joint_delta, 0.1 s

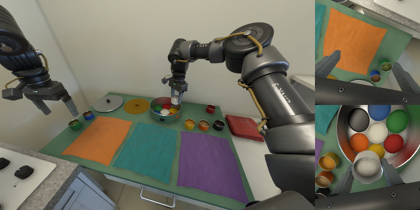R joints 120 17 -130 69 -72 37 -150, 634 -267 968, 0 0 -100, 95 30 0, 56. L joints 138 26 -128 95 -74 41 130, 531 271 1061, 0 0 -100, 33 94 0, 110. Torso joints 624. Base. Head -14 37. Camera 134 -22 1333, 77 -20 -61, -25 -97 0

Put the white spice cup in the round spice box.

R485450495444500524500497 B500500500
